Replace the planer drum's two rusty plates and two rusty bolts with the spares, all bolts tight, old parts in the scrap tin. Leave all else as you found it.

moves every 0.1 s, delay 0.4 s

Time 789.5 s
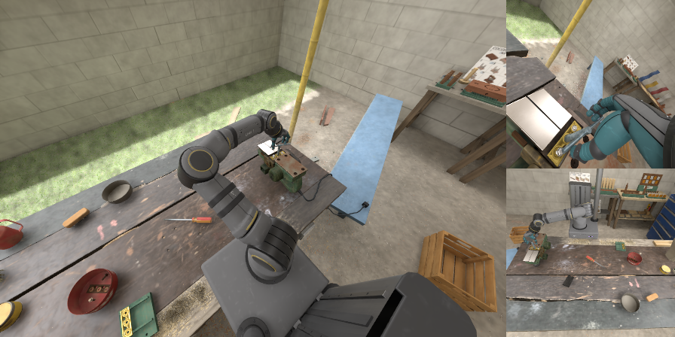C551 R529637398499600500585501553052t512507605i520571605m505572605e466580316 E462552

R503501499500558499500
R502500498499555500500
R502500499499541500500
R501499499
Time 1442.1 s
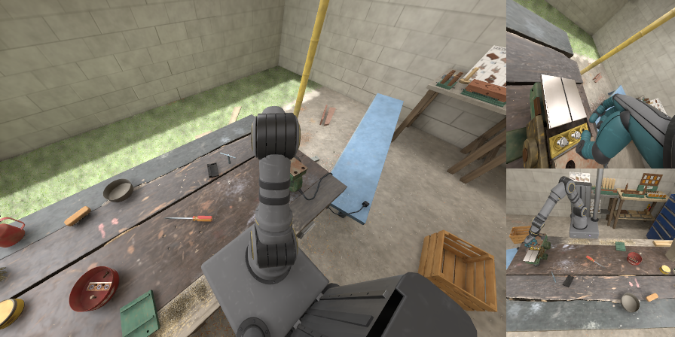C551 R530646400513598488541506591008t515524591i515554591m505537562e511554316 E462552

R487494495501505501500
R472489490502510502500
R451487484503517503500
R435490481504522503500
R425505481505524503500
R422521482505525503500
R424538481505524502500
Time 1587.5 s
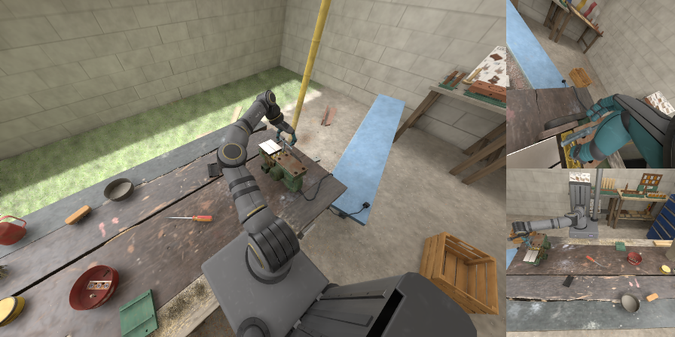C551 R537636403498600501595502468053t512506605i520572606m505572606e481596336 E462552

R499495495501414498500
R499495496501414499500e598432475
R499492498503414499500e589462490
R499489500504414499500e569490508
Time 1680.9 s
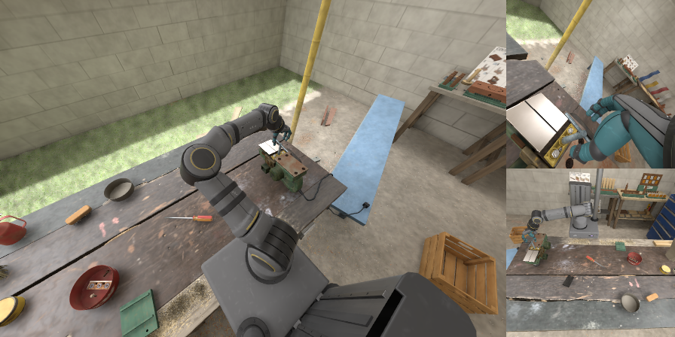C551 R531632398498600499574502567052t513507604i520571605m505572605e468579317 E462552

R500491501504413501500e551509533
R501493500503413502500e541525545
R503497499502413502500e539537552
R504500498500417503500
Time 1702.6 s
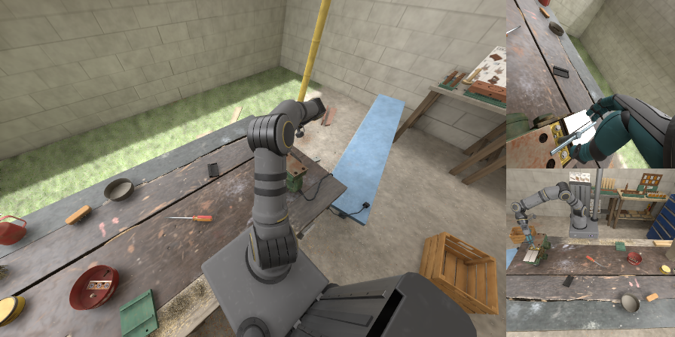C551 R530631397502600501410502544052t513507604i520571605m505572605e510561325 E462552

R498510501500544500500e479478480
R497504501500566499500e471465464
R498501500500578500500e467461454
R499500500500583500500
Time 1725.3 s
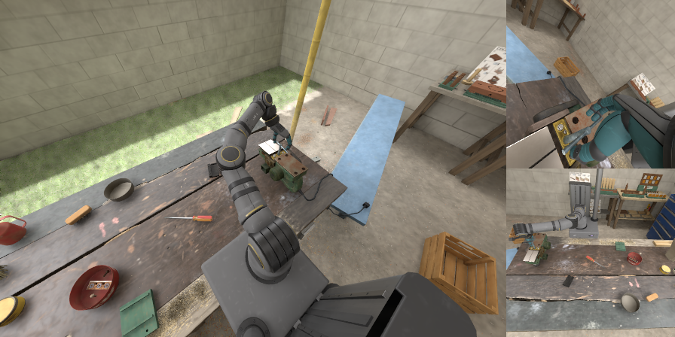C551 R532637398500600500581500441053t512506604i520571605m506572605e483599338 E462552

R497491499500419499500e450471449
R498489498500416499500e466452448
R498488497500414498500e490431451
R499489496501414498500e522410456
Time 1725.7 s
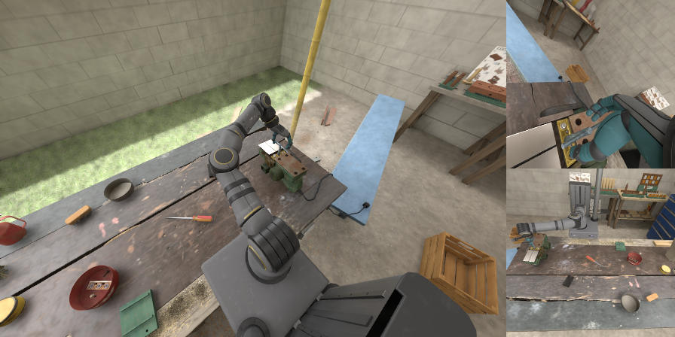C551 R532637398499600500593501464053t513506604i520571605m505572605e478599335 E462552

R500492496501414498500
R501496496501415499500
R500497497502415499500
R499494498503415499500e591458496
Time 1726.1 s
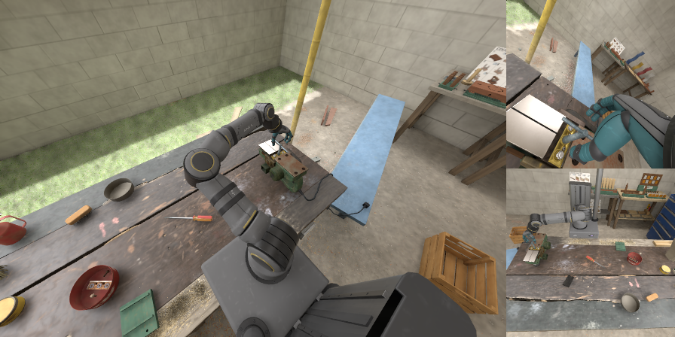C551 R531634399497600499587503549053t513506604i520571605m505572605e466587321 E462552

R499491500504414500500e568488514
R500491500504413501500e550510532
R501494500503413502500e542525545
R503497499502413503500e539536551
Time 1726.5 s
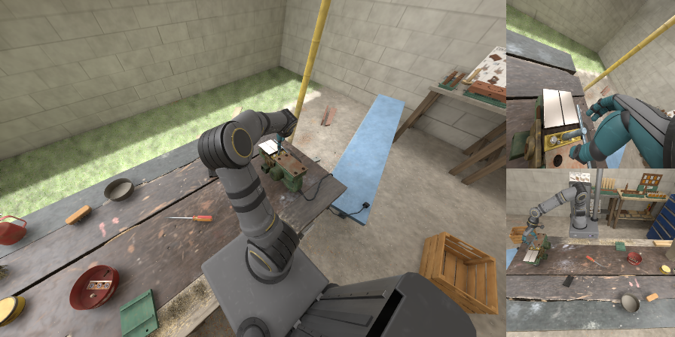C551 R531634397499600496518504598053t513506604i520571605m505572605e487558312 E462552

R503500498500417503500
R503505497500438503500
R502510497499463502500
R502515498
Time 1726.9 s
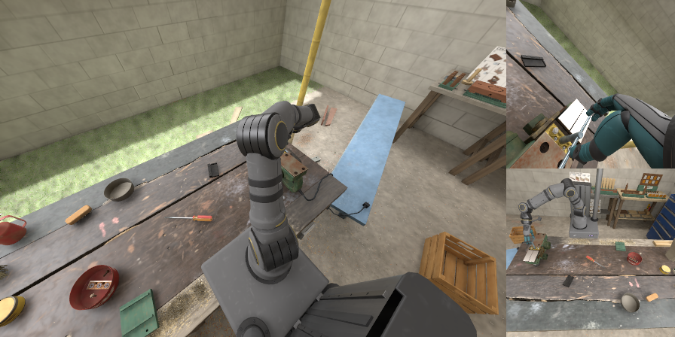C551 R530632397502600499434502575053t513506604i520571605m505572605e505557318 E462552

R501517499
R500514500
hold
hold
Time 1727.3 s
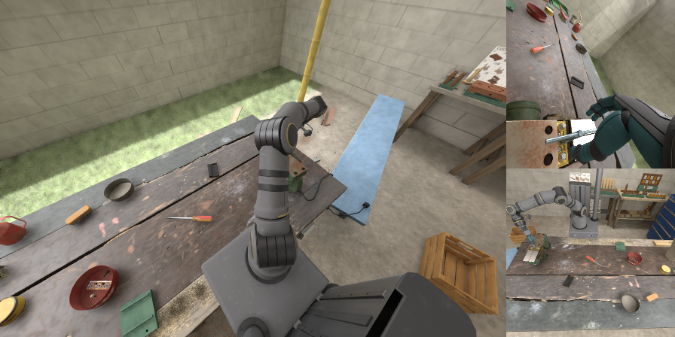C551 R531633397501600500402500522053t513506604i520571605m505572605e514567331 E462552

hold
hold
R499500500500516500500
R499500500500533500500
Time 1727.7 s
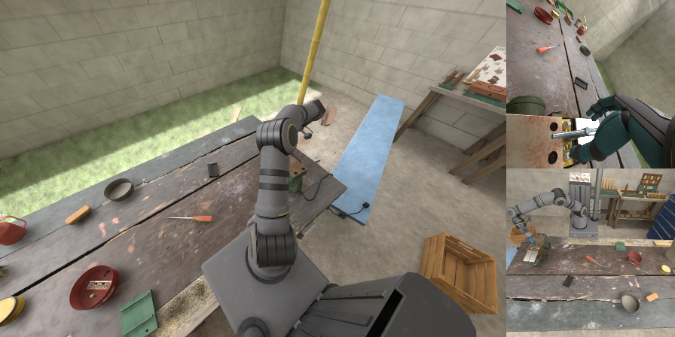C551 R531637396500600500402500519053t513506604i520571605m505572605e515570333 E462552

R498499500500547500500e479473474
R498499500500554500500
R498499501500556500500
R499499501500557500500
R499499501501557500500
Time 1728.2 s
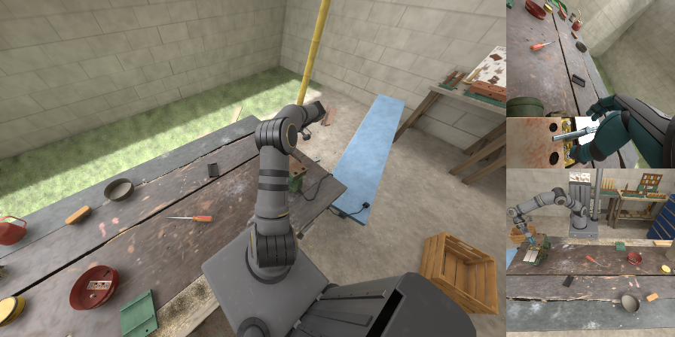C551 R531638397500600500405500531053t513506604i520571605m505572605e513568331 E462552

R499499501501557500500e475482469
R499500501501557500500
R499500501500557500500
R500500502500557499500e451508489
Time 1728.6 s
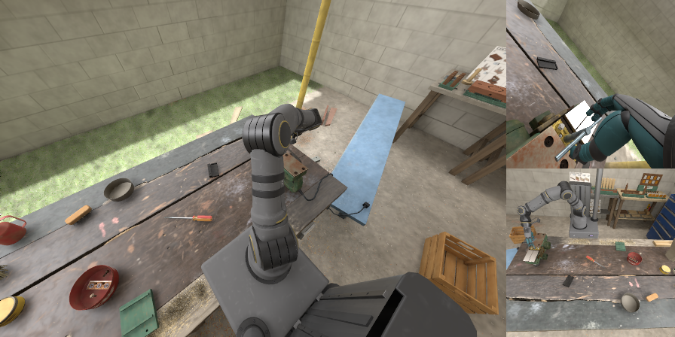C551 R531637397500600499436501577053t512506604i520571605m506572605e507559322 E462552

R500500503500557499500t503501500
R500499504501557499500m499499500
R499497504502556498500
R499497504502547498500t505501500m498498500
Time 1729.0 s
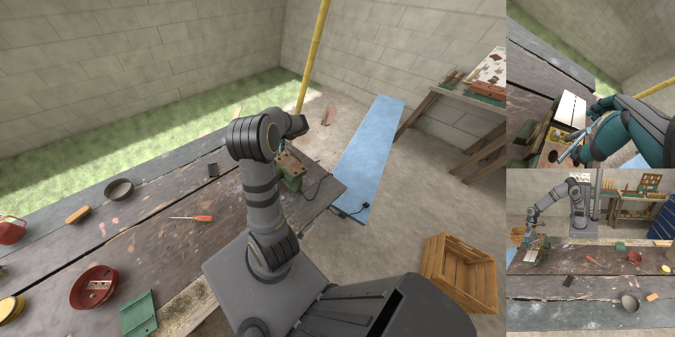C551 R530637397500600499490501600053t511506604i520571605m506573605e499554313 E462552

R499497503501536498500t506501501e453553509
R500498502501527498500t507502501
R500498501500523499500
R500498500500521499500t508503501m498498500
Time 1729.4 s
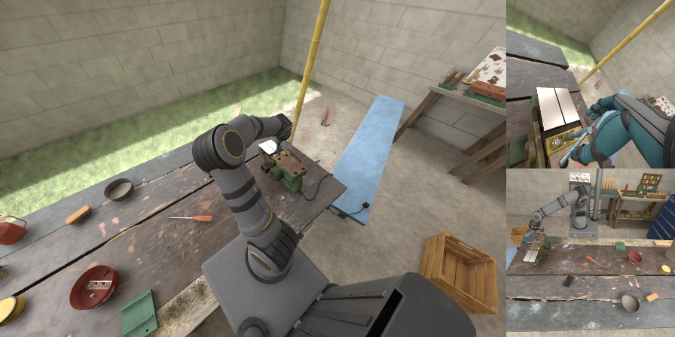C551 R531638397498600498547502588053t510506604i520571605m506573605e480563314 E462552

R500500500500496500500t508503501
Rt509503500
Rm498497499
Rt507502500m498497499
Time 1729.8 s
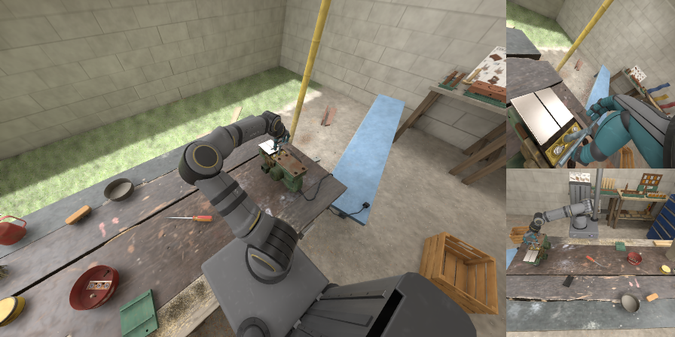C551 R531638398499600500574501567054t510506604i520571605m506573606e468577316 E462552

hold
R500499500500492500500t500505500i500495500m500495499
R500499499500472500500t498510500i500489500m501490500
R499500498500451499500t498511500i500487500m501488500
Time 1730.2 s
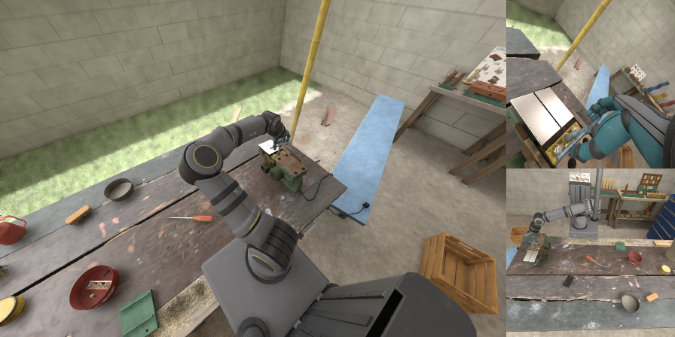C551 R531638398499600500572501569052t514507605i520571605m505573606e469576316 E462552

R500500498500436499500t499511500i500489500m500488500e587433485
R499497498501428499500t499505500i500495500m500495500
R499494499503425499500t500504500i500497500m500495500e575474503
R499492500504432500500t500501500i499500500m500499500
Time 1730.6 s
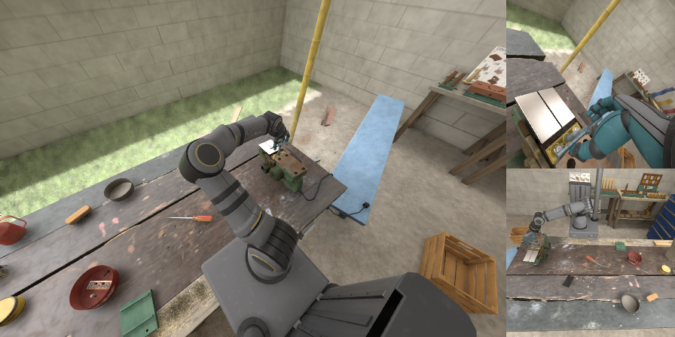C551 R531638398499600499565501576046t514509605i520567605m505569605e472572315 E462552

R500494501504452501500t500504499i499498500m500497499
Rt500502500i500499500m500499500
R500499500501488501500t500503499i500499500m500499500
Rt500506499i500498500m500497500
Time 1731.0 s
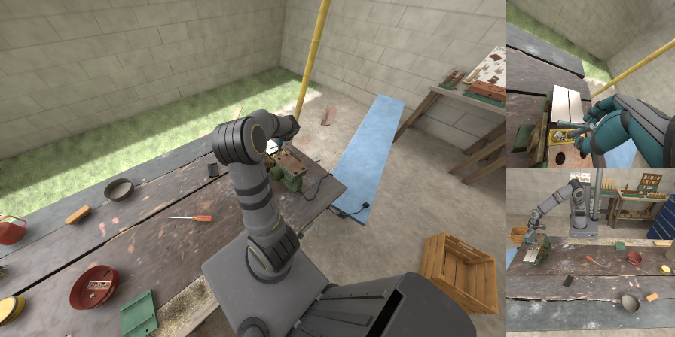C551 R530639397500600497503503600027t513519605i520557605m506559605e496555313 E462552

Rt500501500i500501500m500500501
Rt500499500i500501500m500501500
hold
hold
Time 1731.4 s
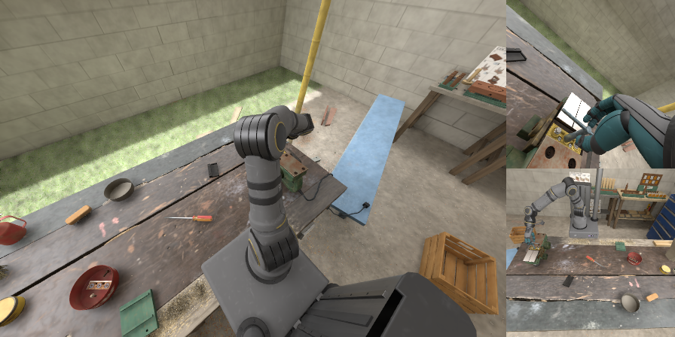C551 R530637397500600500463500593022t513522604i520556605m506557605e504555316 E462552

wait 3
R500511502499499498500
R500522503499497496500
R501530503
R501531502
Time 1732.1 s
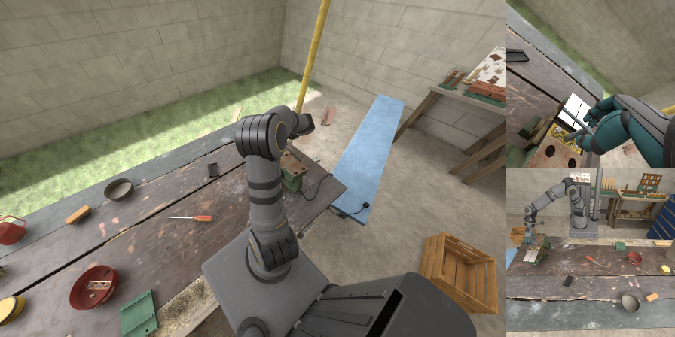C551 R530637397500600500461500592022t513522604i520557605m506557605e504555316 E462552

R501523501
hold
hold
Rt500502500i500498500m500497500
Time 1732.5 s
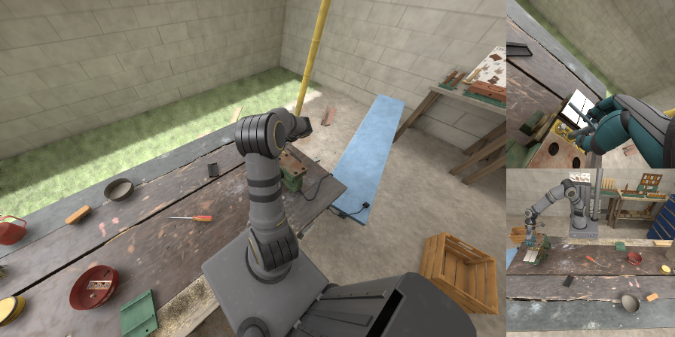C551 R531643398503600500459502591022t513522604i520557605m506557605e504557319 E462552

Rt500504500i500496500m500495500
Ri500496500
Rt500503500i500495500m500495500
Rt500503500i500495500m500495500
